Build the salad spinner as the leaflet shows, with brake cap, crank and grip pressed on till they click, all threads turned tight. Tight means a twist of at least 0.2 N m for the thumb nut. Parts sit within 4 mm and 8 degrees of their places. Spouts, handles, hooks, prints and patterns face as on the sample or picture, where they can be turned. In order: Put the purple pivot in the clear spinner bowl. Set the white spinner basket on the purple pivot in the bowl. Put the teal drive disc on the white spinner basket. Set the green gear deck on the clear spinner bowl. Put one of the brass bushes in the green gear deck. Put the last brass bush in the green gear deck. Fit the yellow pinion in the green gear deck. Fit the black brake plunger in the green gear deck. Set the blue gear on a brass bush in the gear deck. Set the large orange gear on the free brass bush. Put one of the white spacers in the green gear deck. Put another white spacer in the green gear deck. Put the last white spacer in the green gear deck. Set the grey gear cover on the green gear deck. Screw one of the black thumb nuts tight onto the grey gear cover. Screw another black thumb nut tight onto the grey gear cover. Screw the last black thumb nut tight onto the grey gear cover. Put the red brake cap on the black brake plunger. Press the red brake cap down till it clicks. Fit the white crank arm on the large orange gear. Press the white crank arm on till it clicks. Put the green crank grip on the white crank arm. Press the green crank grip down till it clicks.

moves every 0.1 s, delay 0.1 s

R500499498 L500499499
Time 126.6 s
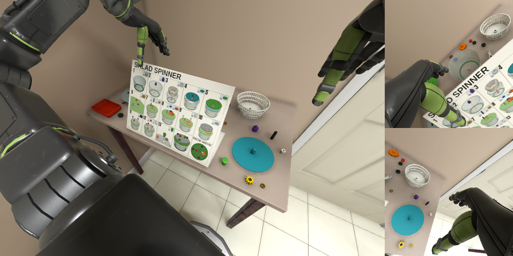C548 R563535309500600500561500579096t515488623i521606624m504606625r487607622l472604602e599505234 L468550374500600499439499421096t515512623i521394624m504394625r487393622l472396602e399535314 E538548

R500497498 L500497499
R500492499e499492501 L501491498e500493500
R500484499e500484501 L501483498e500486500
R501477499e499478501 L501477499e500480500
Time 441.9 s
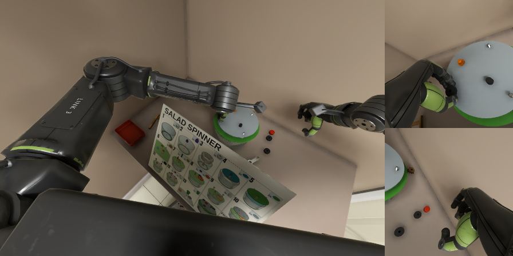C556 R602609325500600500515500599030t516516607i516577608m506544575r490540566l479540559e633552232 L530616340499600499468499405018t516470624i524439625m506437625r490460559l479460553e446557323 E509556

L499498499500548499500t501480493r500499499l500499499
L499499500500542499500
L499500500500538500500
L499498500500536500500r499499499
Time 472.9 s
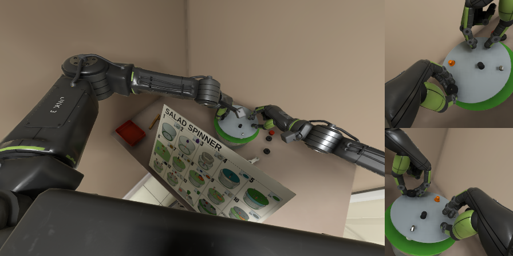C556 R563615334460586531486461591015t515531624i523561626m506561625r490540566l478539560e632564240 L530617341500600500436500423016t516467623i525435625m506437624r490457556l478458551e438555323 E509556

L500498498500503500500
L500498498500507500500e497495500
Rt496482501 L500499499500510500500
L500499499500513500500
L500498499499515499500
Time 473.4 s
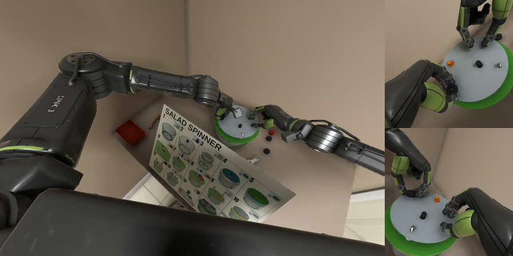C556 R563614334460586531486461591015t515532625i523561626m506561625r490540566l478539560e632564241 L530617341499600501430500429016t516467623i525435625m506438624r490457556l478458551e437554323 E509556

L500498498499514499500
L500498498500511500500t493479492i496515495m501508497
Rt496483502
L501499498500503500500
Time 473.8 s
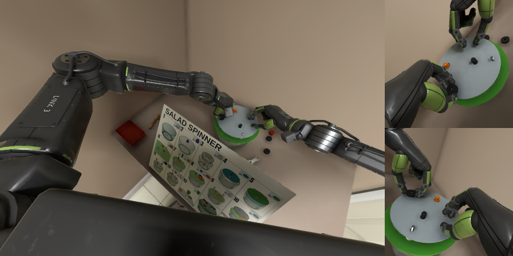C556 R563614334460586531486461591015t515531624i523561626m506561625r490540566l478539560e632564240 L530617341500600500418500442016t517467623i525434625m506438624r490457556l478458551e434553322 E509556

hold
Rt496484502
R499508499t496475500i500509500m500509500 Lt494485495i499511497m501504498
R499504499t496470500i500512500m500512500 Lt499497499i500503499m500501499
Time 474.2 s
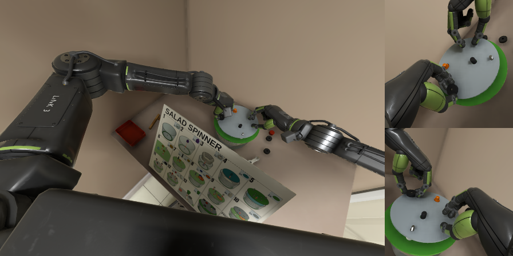C556 R563614334460586531486461591015t515531624i523561626m506561625r490540566l478539560e632564240 L530617341500600501417500444017t516468624i523434625m506438624r490457556l478458551e434553322 E509556

R500497499t496468499 L500497498t500502500i500498500m500499500
R501487498t497471499 L499494498t499504500i499497500m500496500
R503480497499499498500t497477499 L497488498t499507500i499495500m500493500r500501501l500500501
R505480498499498497500t500495500 L492479497t498507500i500495500m501493500r500502504l501502503
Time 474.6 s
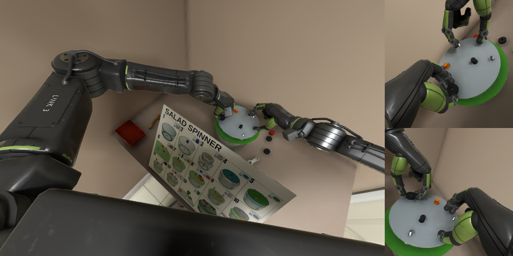C556 R563612334461587531486462591051t513507624i524573626m507573625r490540566l478539560e632562240 L530616340500600500417500444022t517471624i524431625m505436625r490457556l478458551e434552322 E509556

R507484499498498497500t502515501e500492500 L484474497t499505500i500499500m501495501l501503504e485482497
R510491500497497496500t503520501e501486501 L473476497t499502500r500501506l500501504e475483494
R512494500496496495500t502516500 L464481496r500501505l500500503e468487491
R513495501497496495500e501486501 L459487496r500501504l500500503
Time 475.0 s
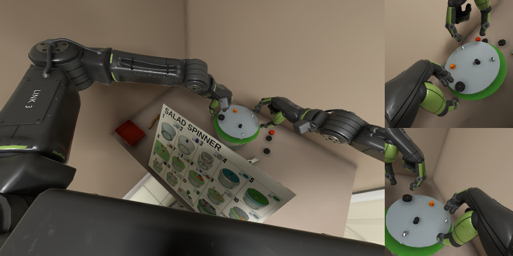C556 R566606333464589526481466592046t514512625i524573626m507573625r490540566l478539560e632556239 L523606339500600500417500445033t516477624i523428625m506429625r490459561l478460555e427546321 E509556

R513498500496496494500e500495501 L461494496r500500502
R515499499495496493500 L471499495r500500502
R518496500496494493500 L483496497l501500501
R522500500495493491500 L492499498
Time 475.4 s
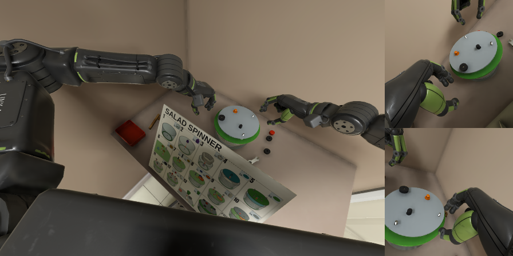C556 R573605334470594519473473592039t515520624i524573626m507573625r490540566l478539560e633552239 L509603338500600500417501444033t515477624i523429625m506429625r490460565l478460558e413545315 E509556

R523501500495492490500
R524503501495491489500 Ll500501501
R524507501495490488500
R522513500495490487500
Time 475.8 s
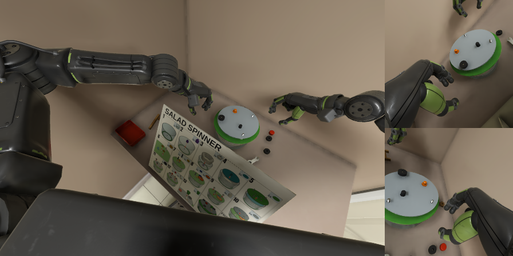C556 R584606334482598509459485590038t515520624i524573626m507573625r490540566l478539560e633551240 L507603338500600500417500444033t515477624i523429625m506429625r490460566l479461559e411545314 E509556

R517520499496491488500
R511528499497493491500
R506533499498495494500
R502537499e497506512
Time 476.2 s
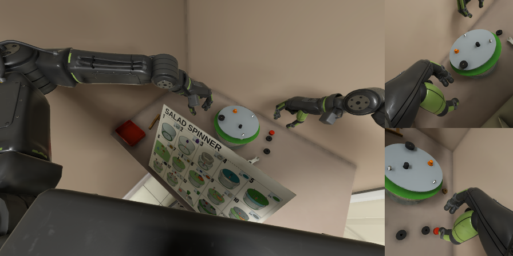C556 R592615333497600501446498584038t515520624i524573626m507573625r490540566l478539560e632552244 L507603338500600500417500444033t515477624i523429625m506429625r490460566l479461560e411545314 E509556

R499538499
R499537499501500499500
R498533498
R499524499
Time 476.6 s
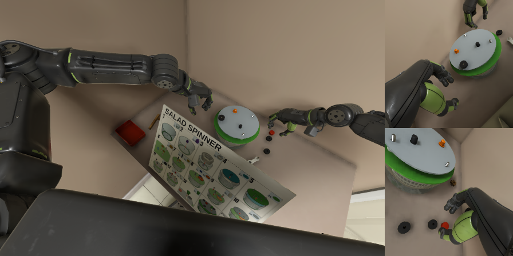C556 R593631333500600500444500583038t515520624i524573626m507573625r490540566l478539560e631555249 L507603338500600500417500444033t515477624i523429625m506429625r490460566l479461560e411545314 E509556

R499514499
R499505499
hold
hold
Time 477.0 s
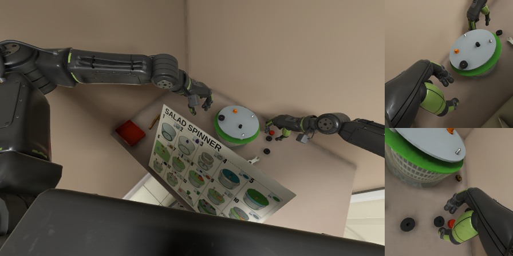C556 R593639333500600500444500583038t515520624i524573626m507573625r490540566l478539560e630558250 L507603337500600500417500444033t515477624i523429625m506429625r490460566l479461560e411545314 E509556

hold
R499504499
R499509499
R499514499
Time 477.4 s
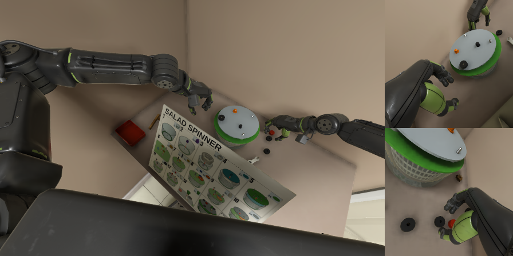C556 R593640333500600500445500583038t515520624i524573626m507573625r490540566l478539560e630558251 L507603338500600500417500444033t515477624i523429625m506429625r490460566l479461560e411545314 E509556

R499516499
R499512499
R499506499
hold
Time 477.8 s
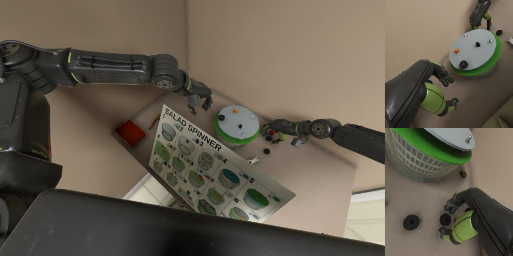C556 R593646333500600500445500583038t515520624i524573626m507573625r490540566l478539560e629561252 L507603338500600500417500444033t515477624i523429625m506429625r490460566l479461560e411545314 E509556

R499500499
hold
hold
Rt500504500i500494500m500495500
hold
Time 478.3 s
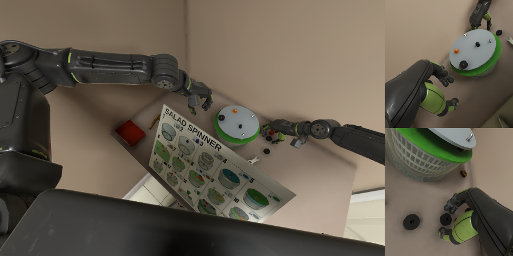C556 R593647333500600500445500583038t515520624i524573626m507573625r490540566l478539560e629562252 L507603338500600500417500444033t515477624i523429625m506429625r490460566l479461560e411545314 E509556

Rt500504500i500494500m500495500
Rt500504500i500493500m500495500
Rt500504500i500493500m500495500
Rt500504500i500493500m500494500
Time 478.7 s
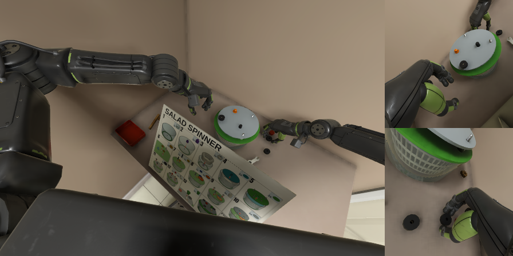C556 R593647333500600500445500583025t515525624i524564626m507566626r490540566l478539560e629562252 L507603338500600500417500444033t515477624i523429625m506429625r490460566l479461560e411545314 E509556

R499499499t500502500m500494500
Rt501500500i500498499m500494500
Rt501507499i499495499m500498499
Rt501516496i499492497m499497497r500500497l501500498
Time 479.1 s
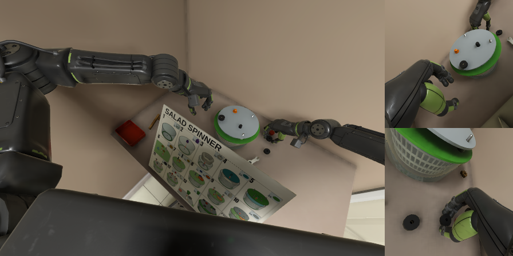C556 R593647333500600500445500583021t515524625i524561626m507561626r490540566l478539560e629562252 L507603338500600500417500444033t515477624i523429625m506429625r490460566l479461560e411545314 E509556

Rt502523493i498489496m499493496
Rt502522493i498489496m499492496r500500497l501500497
Ri498488496m500490496r500500497
Rt502515496i498491497m500493497r500500497l501500498
